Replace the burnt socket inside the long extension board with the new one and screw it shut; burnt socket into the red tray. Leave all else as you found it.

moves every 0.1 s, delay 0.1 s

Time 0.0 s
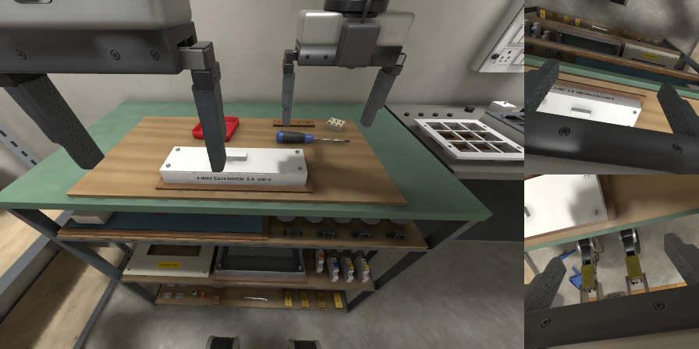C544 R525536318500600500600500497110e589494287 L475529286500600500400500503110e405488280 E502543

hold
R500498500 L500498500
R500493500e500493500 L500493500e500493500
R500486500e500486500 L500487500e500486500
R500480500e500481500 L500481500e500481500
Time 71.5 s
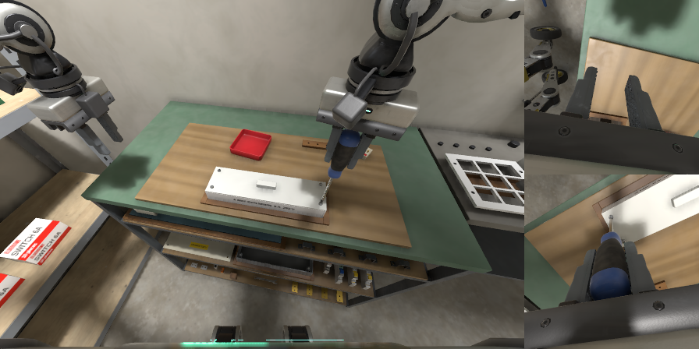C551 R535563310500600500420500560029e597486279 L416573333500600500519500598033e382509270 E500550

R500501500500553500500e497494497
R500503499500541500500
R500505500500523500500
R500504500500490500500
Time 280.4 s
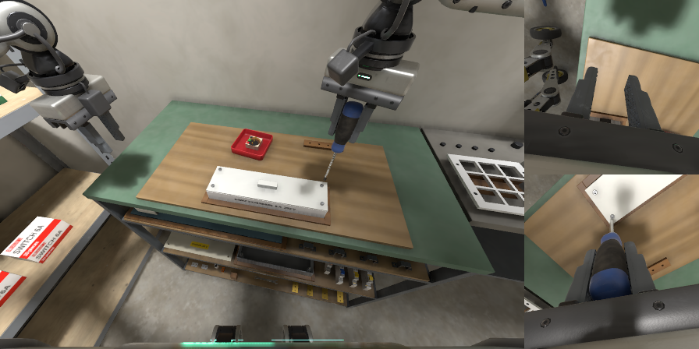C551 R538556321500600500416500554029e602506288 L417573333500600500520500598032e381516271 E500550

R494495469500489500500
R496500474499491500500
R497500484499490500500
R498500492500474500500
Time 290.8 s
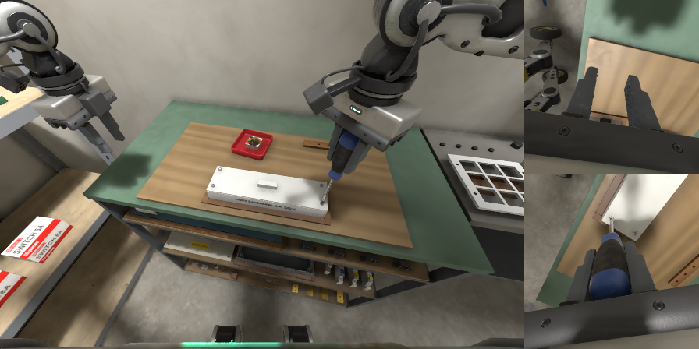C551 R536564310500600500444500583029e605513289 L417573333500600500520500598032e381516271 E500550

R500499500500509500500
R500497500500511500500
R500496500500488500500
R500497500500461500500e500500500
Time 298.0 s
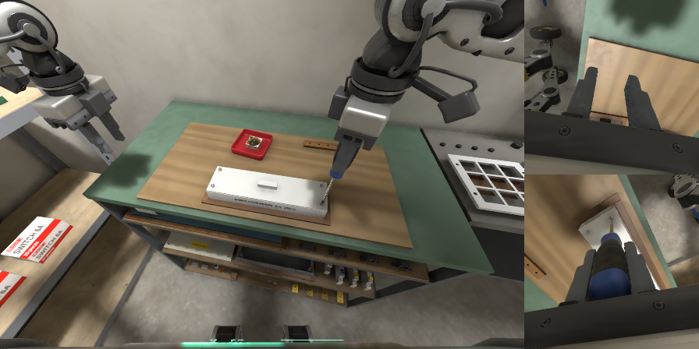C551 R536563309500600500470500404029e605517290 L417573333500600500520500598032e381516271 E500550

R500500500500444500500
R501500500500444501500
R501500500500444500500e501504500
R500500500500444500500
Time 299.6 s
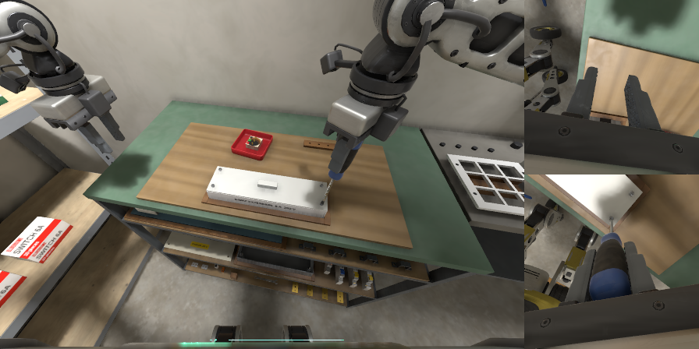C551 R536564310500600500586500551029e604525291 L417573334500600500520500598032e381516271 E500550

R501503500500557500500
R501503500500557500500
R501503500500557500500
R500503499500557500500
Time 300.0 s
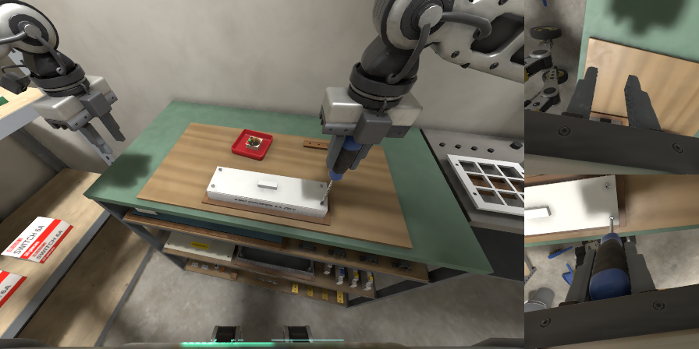C551 R536564310500600500596500471029e604523291 L417573333500600500520500598032e381516271 E500550

R500503499500557500500e502495498
R500503500500557500500
R500503500499557500500
R500503500499557500500
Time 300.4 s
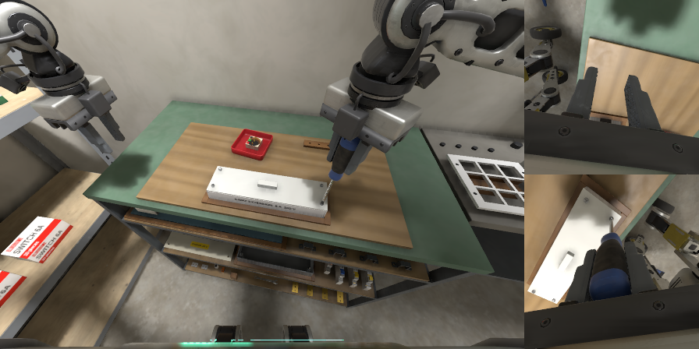C551 R536564310500600500543500410029e605521290 L417573333500600500520500598032e381516271 E500550

R500503500500557500500e502494498
R500503499500557500500
R500503500500557500500
R500503500500557500500
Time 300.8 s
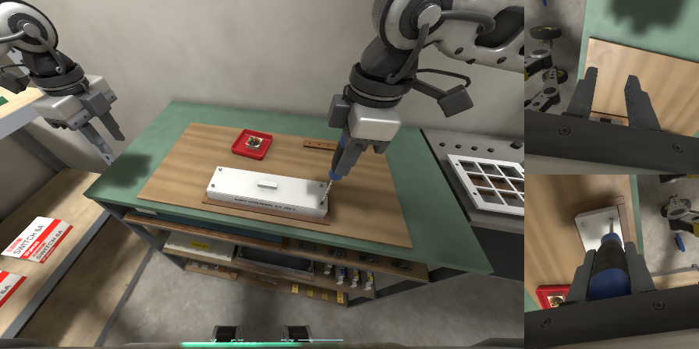C551 R536564310500600500462500407029e605519290 L417573333500600500520500598032e381516271 E500550

R500503500500557500500e501494498
R500503500500557500500
R500503500500557500500
R500503501500557500500
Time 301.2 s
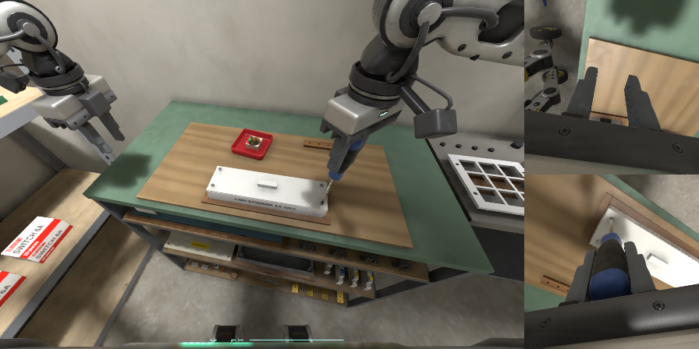C551 R536564310500600500406500465029e605516289 L417573333500600500520500598032e381516271 E500550

R500503501500557500500
R500503501500557500500e501493498
R500503500500557500500
R500503500500557500500
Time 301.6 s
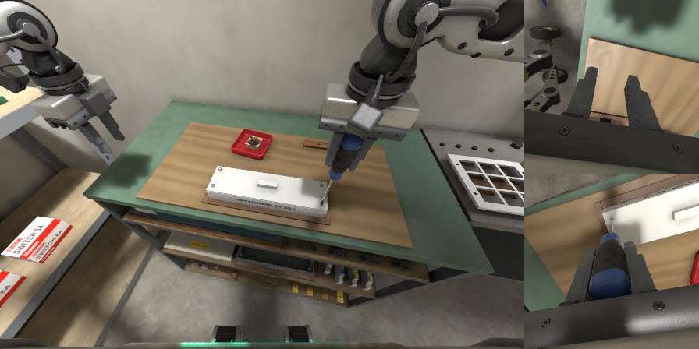C551 R536564310500600500411500546029e605514289 L417573334500600500520500598032e381516271 E500550

R500503500500553500500
R500503500500534500500
hold
hold
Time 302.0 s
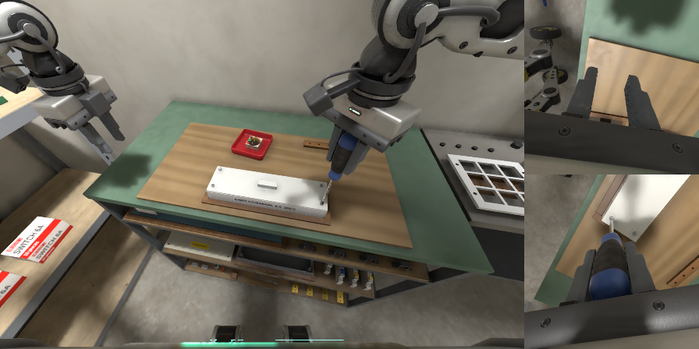C551 R536564310500600500444500583029e605513289 L417573333500600500520500598032e381516271 E500550

hold
R501500500500509500500
R500497500500512500500
R500496500500489500500
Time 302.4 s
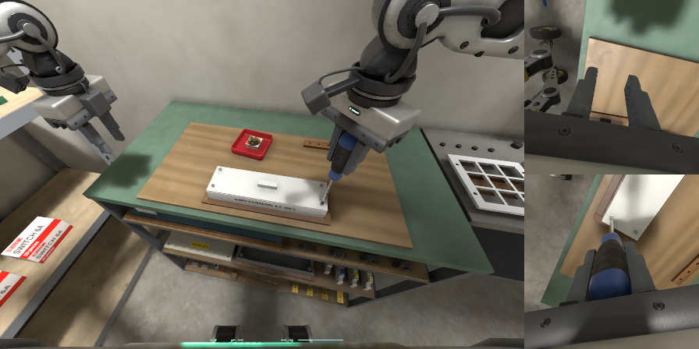C551 R536564310500600500452500588029e605512288 L417573333500600500520500598032e381516271 E500550

R500497500500461500500e500500500
R500499500500447500500
R500499500500445500500
R500500500500444500500
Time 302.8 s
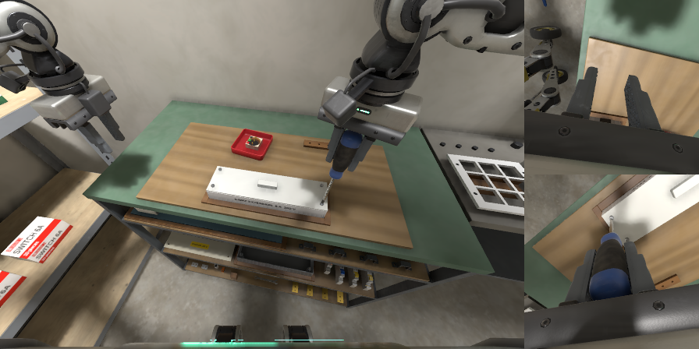C551 R536563310500600500407500538029e605514289 L417573333500600500520500598032e381516271 E500550

R500500499500444500500
R500500499500444500500
R500499500500444500500e501502500
R500500500500445500500
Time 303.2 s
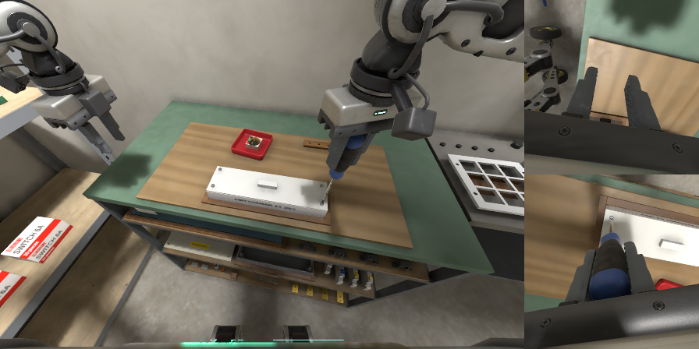C551 R536563309500600500410500457029e605516289 L417573333500600500520500598032e381516271 E500550

R500500500500445500500
R501500500499444500500
R501500500500444500500
R500500500500444500500
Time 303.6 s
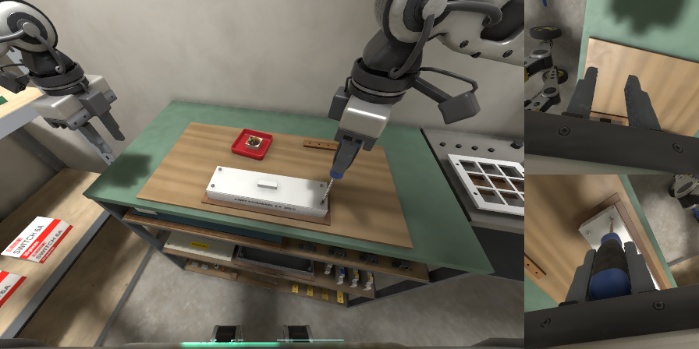C551 R536563310500600500471500404029e605519290 L417573333500600500520500598032e381516271 E500550

R500500500500444500500e499503501
R500499500500444500500
R501500500500444500500
R501500500500444500500
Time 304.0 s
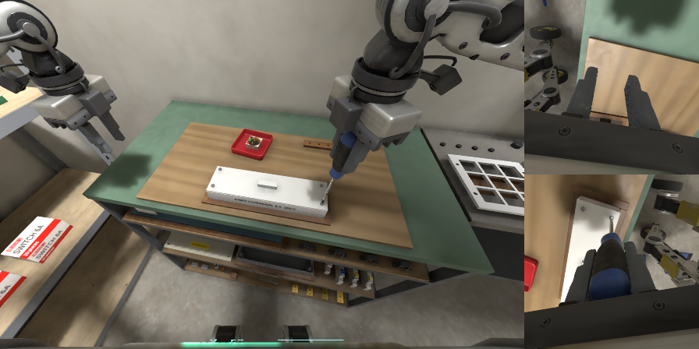C551 R536563309500600500551500414029e605521290 L417573333500600500520500598032e381516271 E500550

R500500501500444500500
R500500500500444500500e498501501
R500500500500445500500
R500500500500445500500
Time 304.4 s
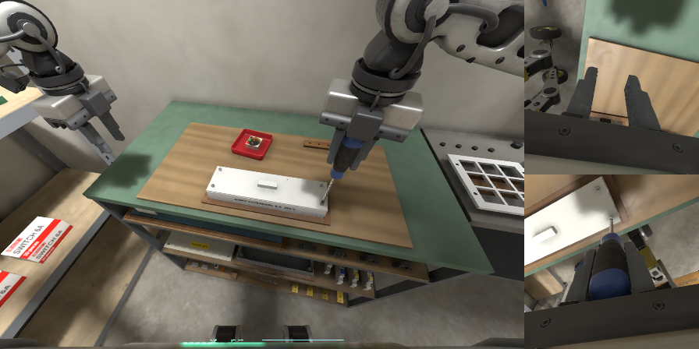C551 R536563310500600500598500479029e605523291 L417573333500600500520500598032e381516271 E500550

R500500500500444500500
R499500501500444500500
R500500501500447499500
R500503500500459499500
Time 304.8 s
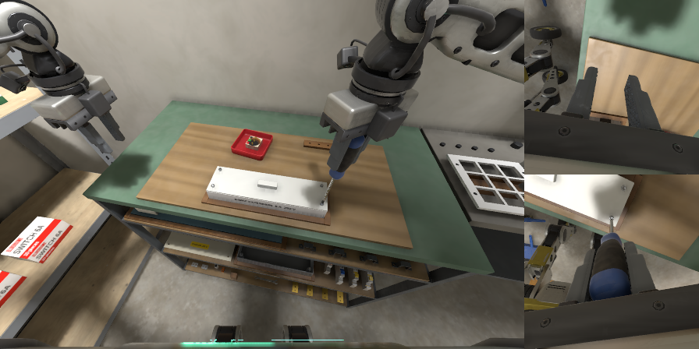C551 R536563310500600500582500557029e604526291 L417573333500600500520500598032e381516271 E500550

R500505500500477500500
R500505500500510500500e501499499
R500504500500540500500e503496498
R500504500500554500500e503497498
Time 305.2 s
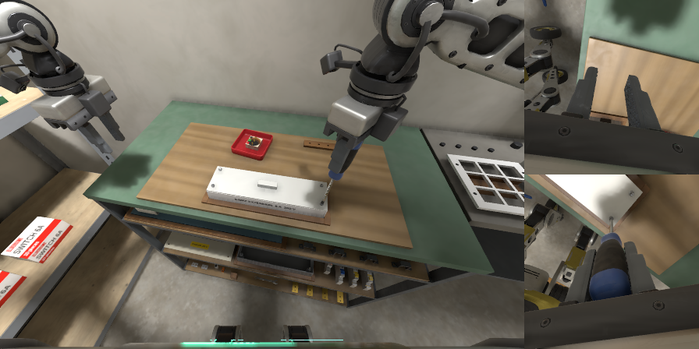C551 R536564310500600500586500551029e604526291 L417573333500600500520500598032e381516271 E500550

R501503500500556500500e500497499
R501503500500557500500
R500503499500557500500
R500503499500557500500
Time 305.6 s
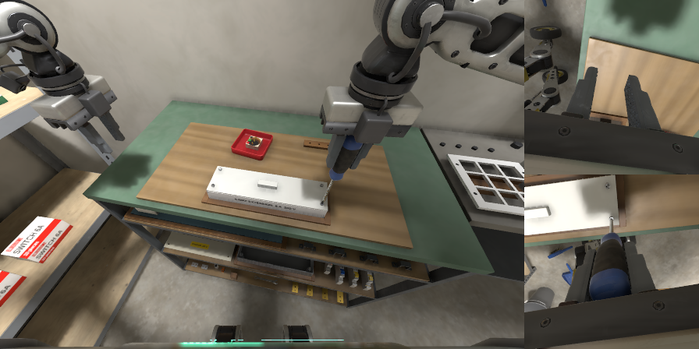C551 R536564310500600500596500471029e604524291 L417573333500600500520500598032e381516271 E500550

R500503500500557500500e502493498
R500503500500557500500
R500503500500557500500
R500503500500557500500
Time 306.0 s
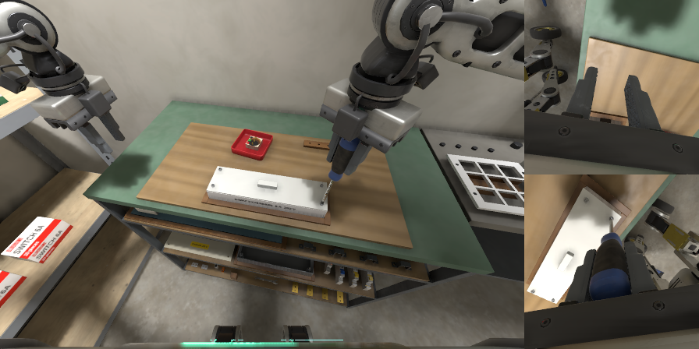C551 R536564310500600500544500410029e605522291 L417573333500600500520500598032e381516271 E500550

R500503500500557500500
R500503500500557500500
R500503500500557500500e502494498
R500503500500558500500
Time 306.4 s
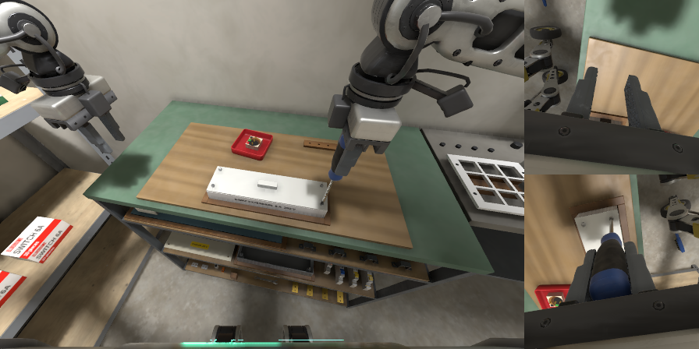C551 R536564310500600500463500407029e605520290 L417573333500600500520500598032e381516271 E500550

R500503500500558500500
R500503500500557500500
R500503500500557500500
R500503500500557500500e501494498
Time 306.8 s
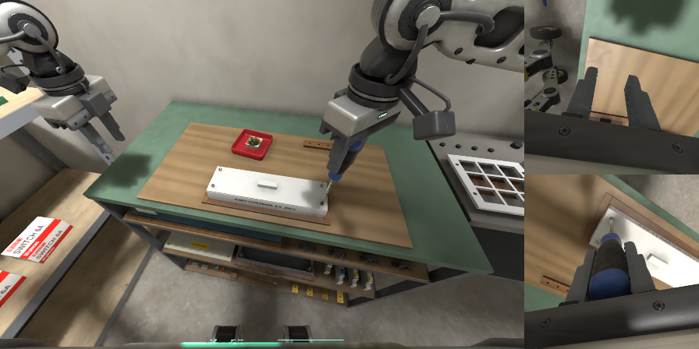C551 R536564310500600500406500465029e605519290 L417573333500600500520500598032e381516271 E500550

R500503501500557500500
R500503501500557500500
R500503501500557500500
R501503500500557500500
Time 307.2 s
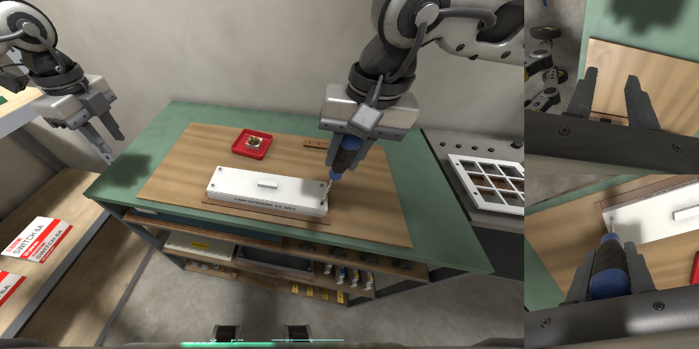C551 R536564310500600500411500546029e605516289 L417573333500600500520500598032e381516271 E500550

R501503500500553500500e502493497
R500503500500534500500
R500503500500514500500
hold
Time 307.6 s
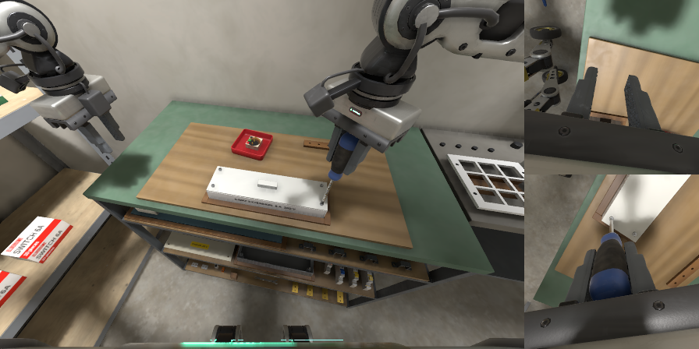C551 R536564310500600500444500583029e605514289 L417573333500600500520500598032e381516271 E500550

hold
R500500500500508500500
R500497500500511500500
R500496500500489500500
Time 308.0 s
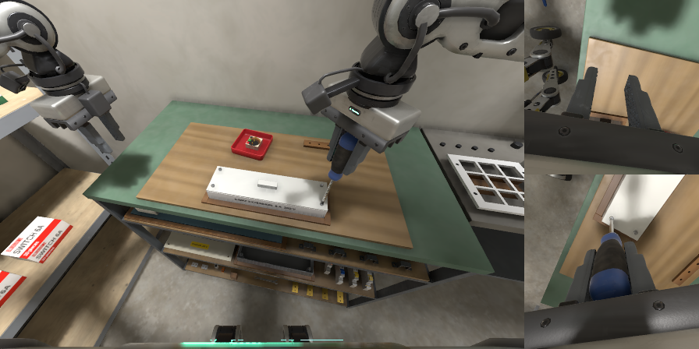C551 R536564310500600500452500588029e605513288 L417573333500600500520500598032e381516271 E500550

R500496500500461500500
R500499500500447500500
R500500500500445500500
R500500499500445500500
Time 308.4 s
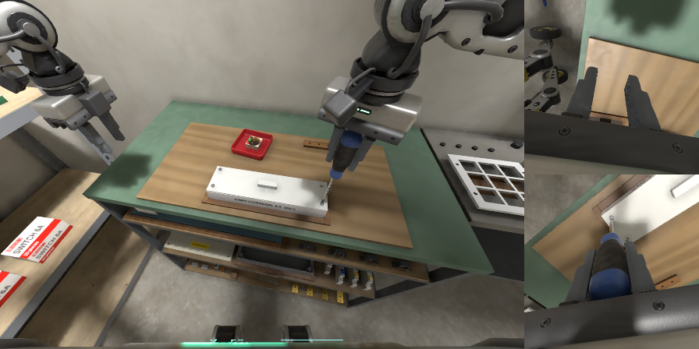C551 R536563310500600500407500538029e605516289 L417573333500600500520500598032e381516271 E500550

R500499499500444500500e500504501
R500500500500444500500
R500500500500444500500
R500500500500444500500
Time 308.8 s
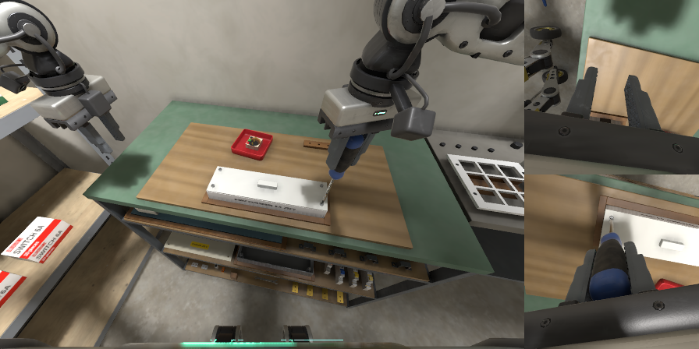C551 R536563310500600500410500457029e605518290 L417573333500600500520500598032e381516271 E500550

R500500500500444500500e499503501
R500500500500444500500
R501500500500444500500
R501500500500445500500
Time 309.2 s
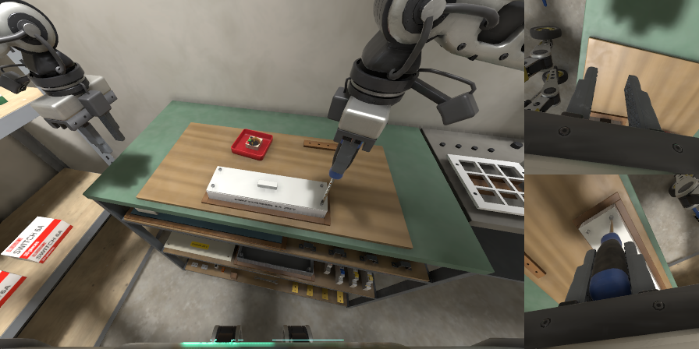C551 R536563310500600500471500404029e605521290 L417573333500600500520500598032e381516271 E500550

R501500500500445500500
R500500500500444500500e499504501
R500500500499444500500
R500500500499444500500
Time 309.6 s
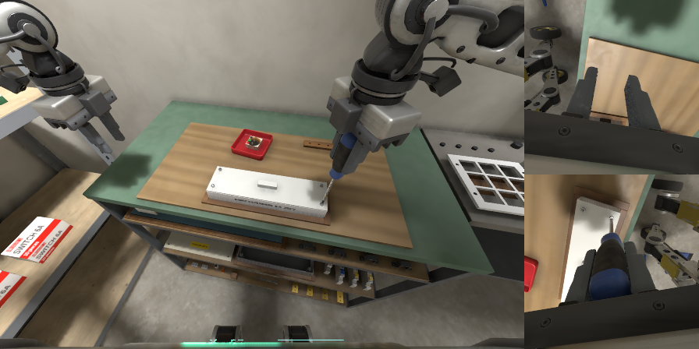C551 R536563310500600500551500414029e604523291 L417573333500600500520500598032e381516271 E500550

R500500500500444500500e499503501
R500500500500444500500
R500499500500444500500
R500500501500444500500e500500500
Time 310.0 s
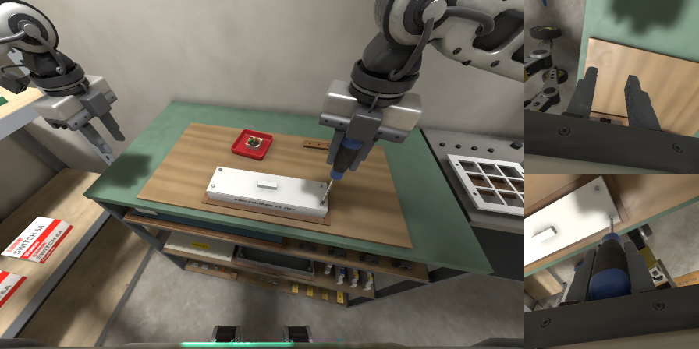C551 R536563310500600500598500480029e604525291 L417573333500600500520500598032e381516271 E500550

R500500501500444500500e500493499
R500499500500445500500
R500500500500447500500
R500504500500459500500e501504500
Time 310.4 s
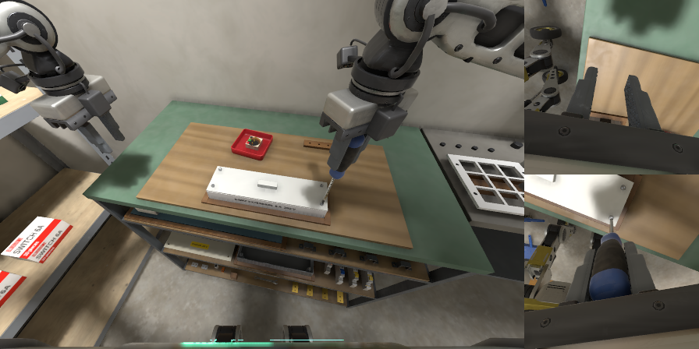C551 R536563310500600500582500557029e604524291 L417573333500600500520500598032e381516271 E500550

R500506500500477500500e501500499
R500504500500510500500e501498499
R500504500500540500500
R500504500500554500500
